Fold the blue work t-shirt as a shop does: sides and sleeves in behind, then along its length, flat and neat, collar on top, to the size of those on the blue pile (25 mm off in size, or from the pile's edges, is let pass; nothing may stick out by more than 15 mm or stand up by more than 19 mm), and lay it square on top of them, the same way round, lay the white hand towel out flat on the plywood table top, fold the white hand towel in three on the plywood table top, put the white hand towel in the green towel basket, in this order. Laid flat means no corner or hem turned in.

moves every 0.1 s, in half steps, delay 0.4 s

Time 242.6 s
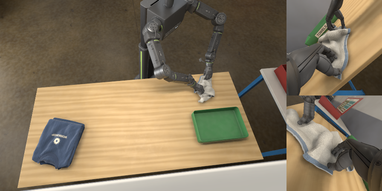C564 R632825418522597493593477473028t512519604i517559606m503560606r490560602l477561592e541744414 L653826455500600490501510600031t512486605i518443606m503442606r490442602l477438592e664734537

R503502499t500505500i500492499m500495500r500495500l500495500 L498502490t501493499i500507499m500506499r500506500l500505500
R503502499t500505500i500492499m500495500r500494500l500495500 L498502492t500493499i500507499m500506499r500506500l500505500
R504502497t500506500i500492499m500495500r500494500l500495500 L498500492t500493500i500506499m500506500r500506500l500505500
R504502497t500507499i500492499m500494499r500494500l501494500 L498500492i500505499m500505500r500506499l500505500
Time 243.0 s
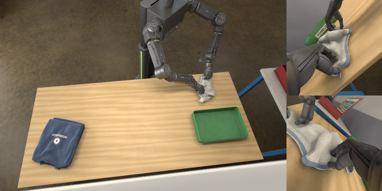C564 R634824418522597493593477472019t513522605i517553606m503554605r490555602l476554592e542743414 L653826454500600490501510600016t512480605i518453606m503450606r490450603l477445592e663734536

R504502497t500503499i500497499m500494500r500493499l501494500 L499500493t500494500i500505499m500506500r500507499l500505500
R504502497m500495500r500493499l500494500 L499500493t500491499m501507499l500505500
R505502498m500495500r500494500l500494500 L499500493t501487496i499505498m501504498r500504500l500509500
R503500499m500494499r500495500 Lt502470489i497513494m501509495
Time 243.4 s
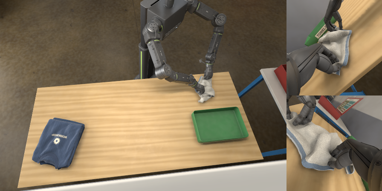C564 R635824418522597493593477473014t513523606i518549606m503550605r489550603l476548592e543743414 L653826452500599490501510599007t513476605i518458605m503456606r489456603l477450592e663734534

Rm500494500r500495500 Lt505459479i496520489m501512493
Rt500512498i500496499m500498499r500498500l500501500 Lt506457476i496521488m502513493
Rt502527491i499488495m500494496r500499500
Rt504539481i499481491m501490494r500499500l500501500 Lt506458476
